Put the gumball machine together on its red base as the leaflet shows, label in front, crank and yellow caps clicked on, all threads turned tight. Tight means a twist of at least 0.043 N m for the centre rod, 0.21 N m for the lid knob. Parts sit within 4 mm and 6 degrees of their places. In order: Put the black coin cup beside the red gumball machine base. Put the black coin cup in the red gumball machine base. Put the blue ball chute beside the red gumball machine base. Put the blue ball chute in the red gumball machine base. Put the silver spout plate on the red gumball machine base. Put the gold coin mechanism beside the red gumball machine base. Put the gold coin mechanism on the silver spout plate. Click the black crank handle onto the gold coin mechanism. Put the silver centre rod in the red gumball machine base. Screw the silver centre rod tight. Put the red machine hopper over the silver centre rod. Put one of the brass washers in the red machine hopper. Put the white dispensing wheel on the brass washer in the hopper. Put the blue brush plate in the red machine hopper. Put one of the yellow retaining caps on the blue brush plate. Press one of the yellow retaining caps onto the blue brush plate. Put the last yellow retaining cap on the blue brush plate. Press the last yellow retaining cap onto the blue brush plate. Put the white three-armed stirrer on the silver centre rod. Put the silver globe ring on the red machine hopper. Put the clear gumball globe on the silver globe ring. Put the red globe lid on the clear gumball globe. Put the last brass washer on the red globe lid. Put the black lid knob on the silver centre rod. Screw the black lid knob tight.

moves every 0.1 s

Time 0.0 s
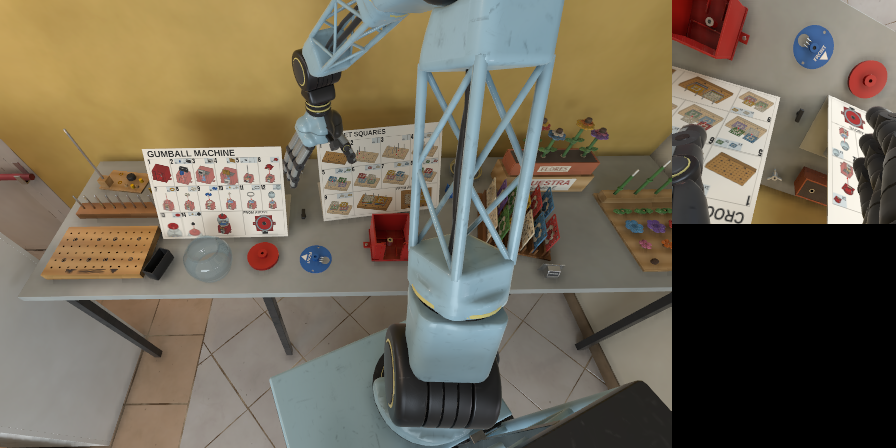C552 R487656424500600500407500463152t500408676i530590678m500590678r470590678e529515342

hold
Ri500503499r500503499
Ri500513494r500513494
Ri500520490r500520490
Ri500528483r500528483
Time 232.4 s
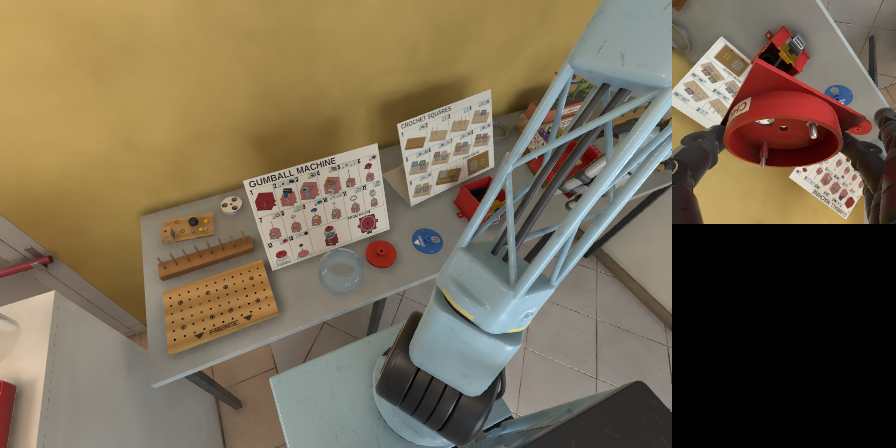C552 R639631398471583548457534416107t500433676i530597676m500563678r470595676e567514328

R497500501499493499500
R497500501499491499500
R497501501499488499500
R496502502499486499500
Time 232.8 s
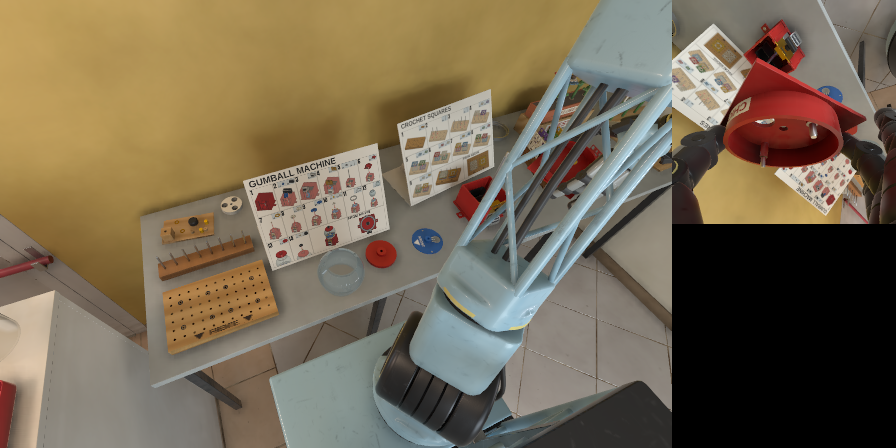C552 R637632399466584543469533411107t500433676i530597676m500563678r470595676e568516331

R496502503498484499500
R495501503498482499500
R494501503498480498500
R494502503498479498500
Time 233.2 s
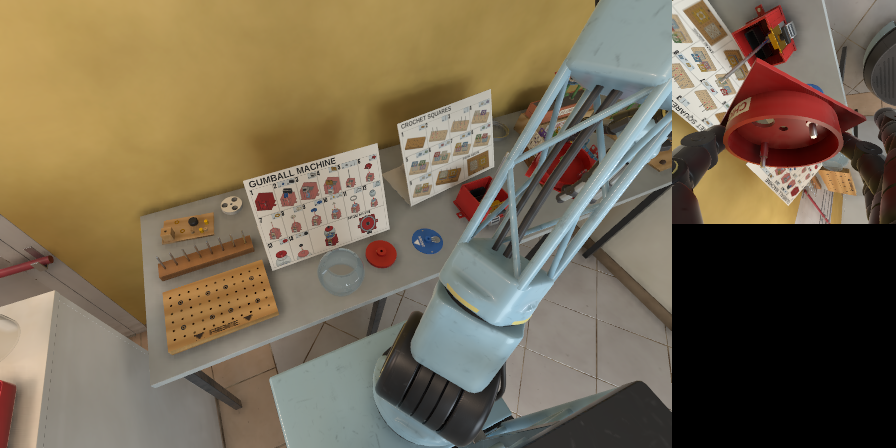C552 R635633399458586530494531405107t500433676i530597676m500563678r470595676e571519335

R494501503499478497500
R494502504499477497500
R494501504499475497500
R495501504499475497500
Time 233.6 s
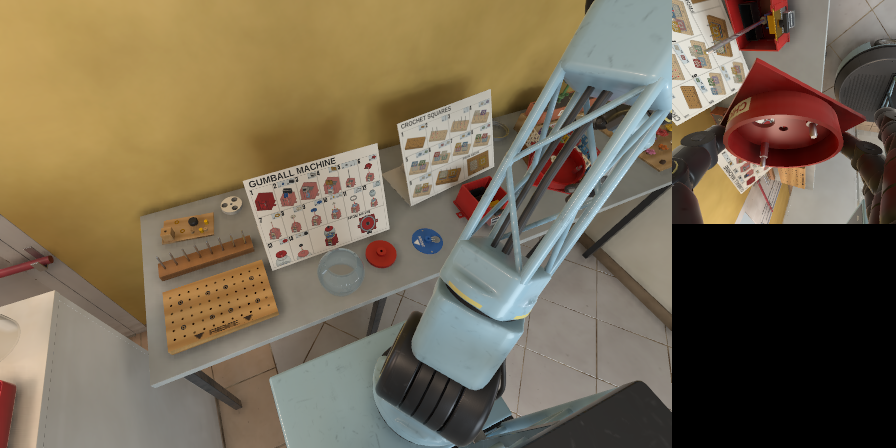C552 R633633400455588514527528408107t500433676i530597676m500563678r470595676e573522340

R495502504499474497500
R495502503499473496500
R494501503500473496500e494506513
R494500504501473496500
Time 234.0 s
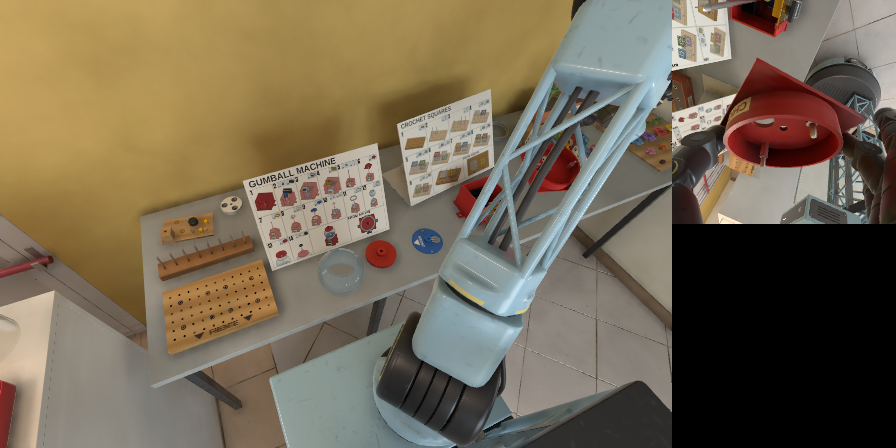C552 R631634402458591496561525425107t500433676i530597676m500563678r470595676e572525345

R494500504501472496500
R495500504501471496500
R496501504501471496500e490501508
R495500505501471497500e488500507
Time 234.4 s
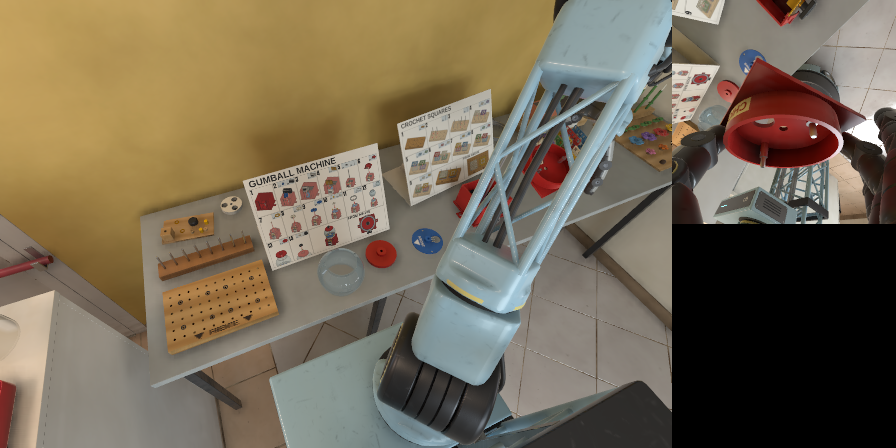C552 R629635403467593482587522456107t500433676i530597676m500563678r470595676e568525348

R495500505502471497500e487498505
R496500504503470497500e487496501
R496500503503470497500e487495499
R496499505503470497500e487494497
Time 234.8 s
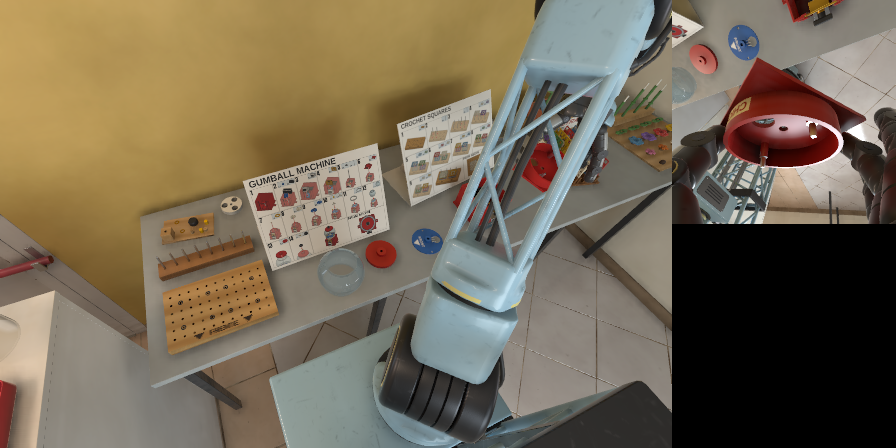C552 R628636405481595474598519497107t500433676i530597676m500563678r470595676e563524349

R496499505503470497500e487494495
R496499505504470498500e488493494
R497499504504471499500e488492492
R497498505504471499500e490492491
